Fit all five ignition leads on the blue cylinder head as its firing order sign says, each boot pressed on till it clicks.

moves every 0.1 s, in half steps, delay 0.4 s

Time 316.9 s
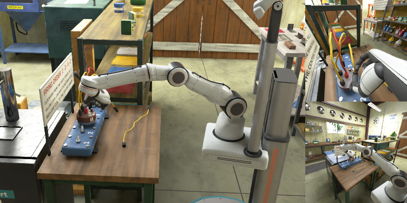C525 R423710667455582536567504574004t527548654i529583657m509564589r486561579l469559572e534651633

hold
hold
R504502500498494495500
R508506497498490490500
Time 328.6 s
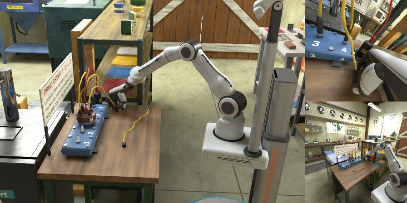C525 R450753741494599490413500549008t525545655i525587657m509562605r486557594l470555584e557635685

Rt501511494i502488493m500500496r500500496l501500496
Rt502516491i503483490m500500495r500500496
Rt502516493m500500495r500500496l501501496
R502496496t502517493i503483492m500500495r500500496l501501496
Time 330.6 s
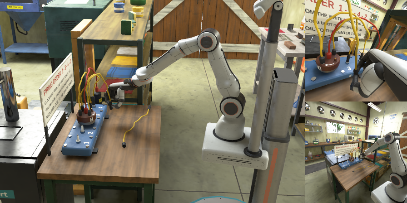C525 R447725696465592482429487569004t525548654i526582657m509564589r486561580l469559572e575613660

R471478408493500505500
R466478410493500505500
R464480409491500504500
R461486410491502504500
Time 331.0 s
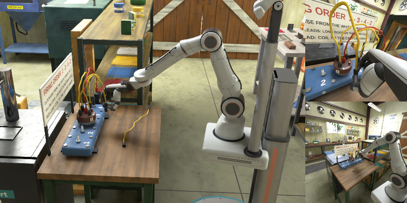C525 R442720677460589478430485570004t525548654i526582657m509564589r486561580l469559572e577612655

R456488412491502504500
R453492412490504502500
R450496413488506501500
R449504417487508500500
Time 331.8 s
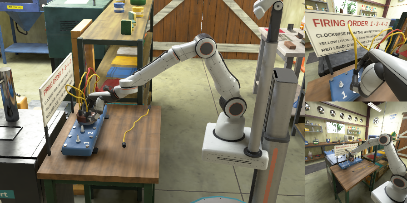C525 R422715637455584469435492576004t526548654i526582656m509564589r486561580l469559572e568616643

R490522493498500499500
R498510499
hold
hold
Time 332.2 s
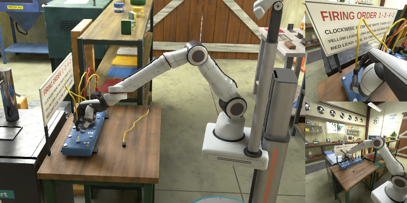C525 R413721624456583466440501580004t526548654i526582656m509564589r486561580l469559572e557623638

R504498502
hold
hold
hold
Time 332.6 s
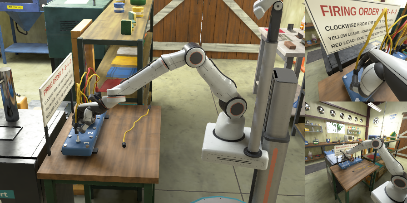C525 R413724624456583466440501580004t526548654i526582656m509564589r486561580l469559572e555626637

R504500505510500503500
R505502507518500505500
R505502503513500505500
hold
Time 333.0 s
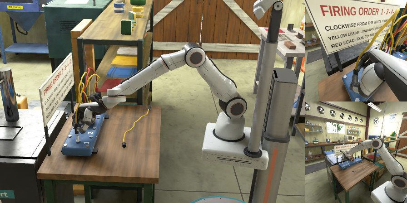C525 R413724624456583466440501580004t526548654i526582656m509564589r486561580l469559572e555625637

hold
hold
hold
hold
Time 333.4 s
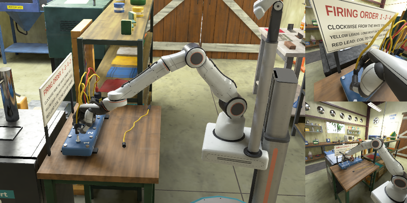C525 R413724625454584473440492580004t526548655i526582656m509564589r486561580l469559572e555626636

R503500504
R503504504
R503508504497500501500
R504508502
R504508502500500500500
R502508501t500518491
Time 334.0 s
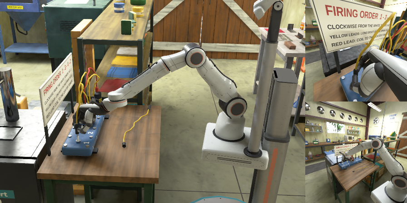C525 R413725625453584473440492580004t526548655i526582656m509564589r486561580l469559572e555626635

R502508501
R504508502
R504510502
R503512504
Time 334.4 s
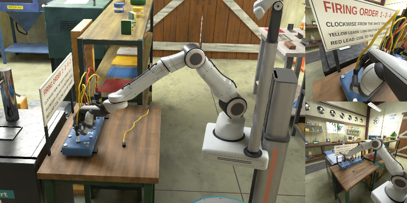C525 R413727625453584473440493580004t526548654i526582656m509564589r486561580l469559572e554626636

R501506503
R502504501
R502504501
hold
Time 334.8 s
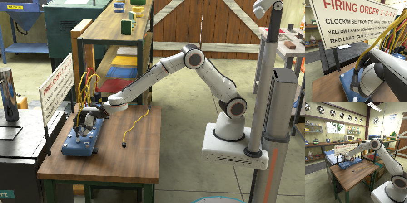C525 R413730625453584473440493580004t526548654i526582656m509564589r486561580l469559572e553627635

hold
R501506503
R503510504
R503512504
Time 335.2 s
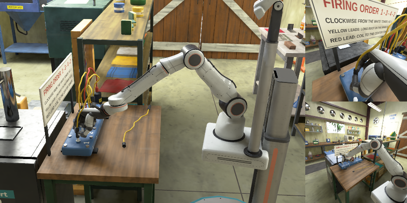C525 R413730625453584473440493580004t526548654i526582656m509564589r486561580l469559572e553627635

R504514502
R502518501
R502522501
R504526502
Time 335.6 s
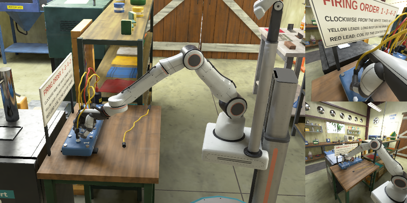C525 R413731625453584473440493580004t526548654i526582656m509564589r486561580l469559572e552628635

R504526502
hold
hold
R504516502t500513495i502487494
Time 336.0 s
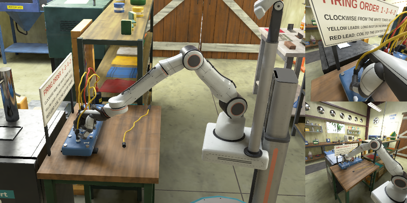C525 R413733625453584473440493580004t526548654i526582656m509564589r486561580l469559572e552628635

R504510502t500505498i501495498
R504506502t500499500i500501500
R502502501
R503498499t500498500i500502500
R504494500t500498500i500502500
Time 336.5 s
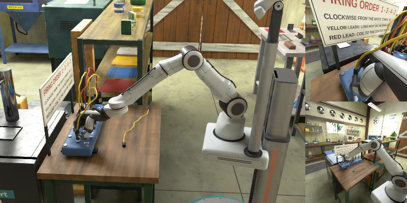C525 R413733625453584473440493580004t527548654i526582656m509564589r486561580l469559572e552629635

R504492502t499494500i499507500m500499503r500499502l500499502
R504490502t498494500i498510500m500499508r500500505
R514484507498502499500t498496501i499508501m500499508r500499506l501497507
R527478514497506496500i499503501m499500509r500495506l501499504
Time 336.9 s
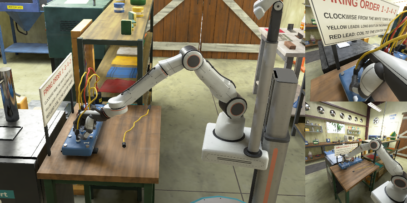C525 R413734625453584473440493580007t527546654i526583656m509564589r486561580l469559572e552629635

R533478519495512493500m499500508r500496506l501498507
R535484520490518488500i500499500m500499507r500499506l501499506
R538490522486524484500t499501500m500500503r500501505
R541490521485528481500m500500502r500500503
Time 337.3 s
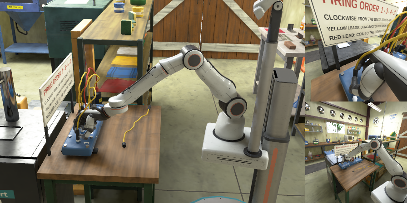C525 R414732625454584473441493580017t525540654i524593656m509563596r486560584l469558575e553627635

R543492522486528479500m500500502r500500502l500500501
R543494522484526478500
R543494522483526480500
R545494521483526480500
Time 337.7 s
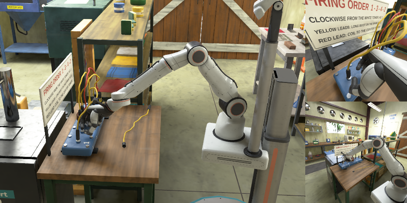C525 R423728630457586473455505589016t524540655i524593657m509562604r486557592l470556584e559623637

R547498522484526478500
R545498526482528477500
R543500525482526479500
R543500525482526477500
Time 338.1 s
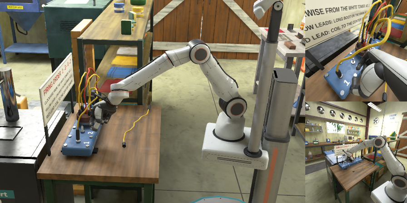C525 R431727634463588471473520594016t524541655i524593657m509562605r486557594l469556584e560621638

R543502525482526477500
R541502521482524477500
R540504523482524477500
R536504521482524477500
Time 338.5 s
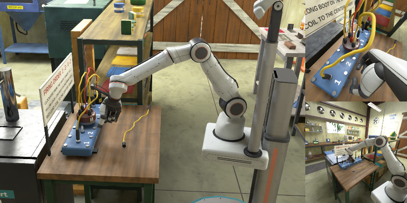C525 R441727639469589466497534594016t524541655i524593657m509562605r486557594l469556584e561620640

R535506520482524477500
R533506519482524477500
R533508519482524477500
R531508518482524477500
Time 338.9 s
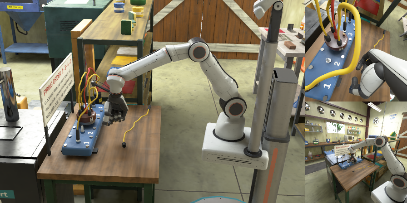C525 R450728643477589460521545587016t524541655i524593657m509562605r486557594l469556584e560621644

R528510515482524477500
R524508515481524476500
R522510514481522476500
R520510513483522476500
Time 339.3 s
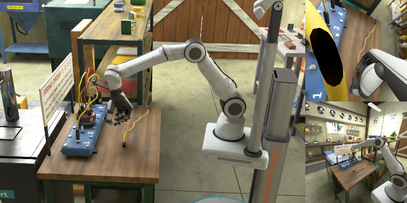C525 R457729647482586453544550575016t524541655i524593657m509562605r486557594l469556584e556624648

R521510511483524476500
R520512510482524477500
R516512508482522477500
R514512507483522476500
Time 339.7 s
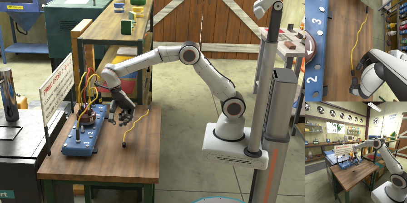C525 R463731649487582444565549558016t524541655i524593657m509562605r486557594l469556584e551629653

R513514505483522476500
R513514505483522476500
R512514504483522476500
R509514505483522476500
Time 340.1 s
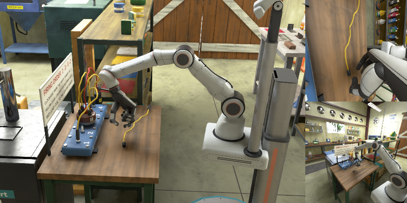C525 R467733651491577436582542538016t524541655i524593657m509562605r486557594l469556584e545635658

R510514503483522476500
R511514501485524476500
R510516498485524476500
R510518498485522476500
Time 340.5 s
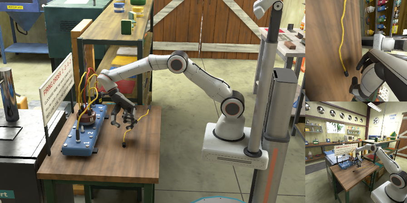C525 R469736651493570429594528518016t524541655i524593657m509562605r486557594l469556584e539645664

R510522498487516482500
R511520497490512488500
R508512497
hold
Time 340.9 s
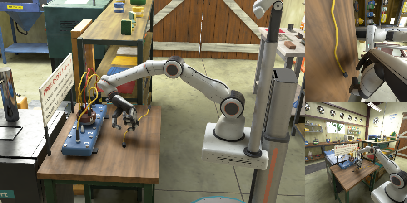C525 R470739651492563423599511498016t524541655i524593657m509562605r486557594l469556584e535653669

R503500499500500500500
hold
hold
hold
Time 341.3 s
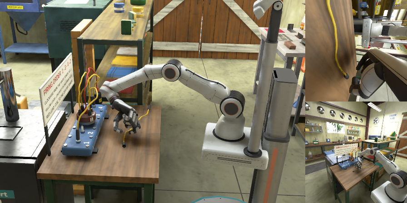C525 R472743650491559420599500489016t524541655i524593657m509562605r486557594l469556584e534658672

R500506487
R498516474
R498528465503498499500
R497532467
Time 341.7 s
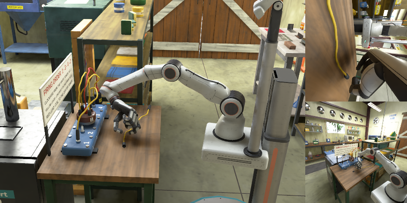C525 R472743650491559420599500489016t524541655i524593657m509562605r486557594l469556584e534658672

R499532472
R500532482
R500524491
R500516496
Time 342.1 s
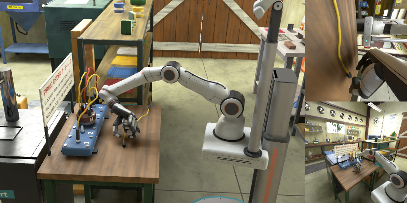C525 R471748644492560420599499490016t524541655i524593657m509562606r486557594l469556584e532660670

R501508498
hold
hold
hold
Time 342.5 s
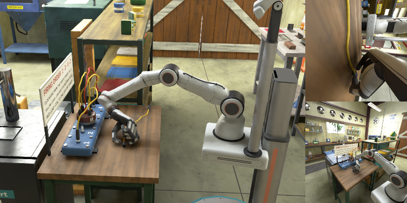C525 R470754641492560420599499490016t524541655i524593657m509562606r486557594l469556584e530663668

R503498499t500504500i500495500
hold
R504498497t500504500i500495500
Ri501495500
R501498498t500502500i501495500
R501498498t500502500i501495500
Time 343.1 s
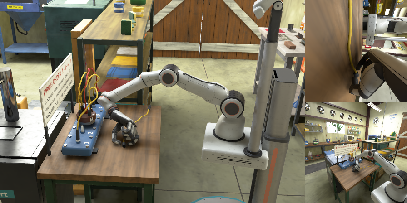C525 R470755640492560420599500489014t524541655i524592657m509562605r486557594l469556584e530664668

R502498496t500503500i500498500
R502498496t501505498i501494497m500500498r500500499l501500499
Rt501511495i502487493m500499495r500500496l501501496
Rt502517491i503482489
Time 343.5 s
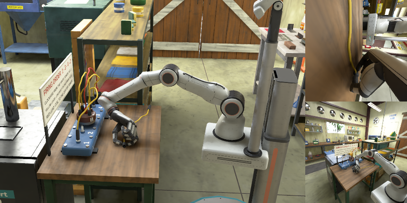C525 R471755640492560420599500489007t524545655i525586657m509562606r486557594l469556584e530663668

Ri503483490m500500495r500500496l501501496
Rt502516493i504481490m500500495r500500496l501501497
R504494502t501516494r500500496l501501497
R506476505501500503500m500500496r500501496l500501497
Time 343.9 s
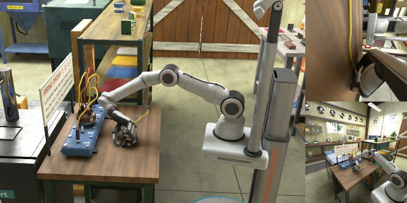C525 R470755639492560420599500489004t525547654i526584657m509562603r486557592l470556583e530663668

R510458507503500506500m500500496r499501496l500500497
R512452506511496517500m500500496r499501496l500501497
R516456504517492524500i502481489m500500496r499501496l500501497
R515462501519492528500
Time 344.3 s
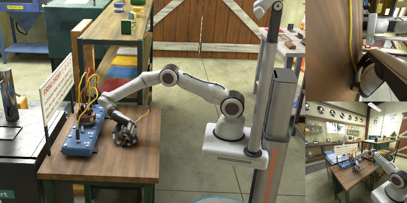C525 R471755639492560420599500489003t525548653i527583657m509561597r486557587l470557578e530663668

R513470500519494528500t502516493m500502498r500502498l500501498
R512470502518496530500
R512470502520498531500
R512470502520500531500m500501499r499502499
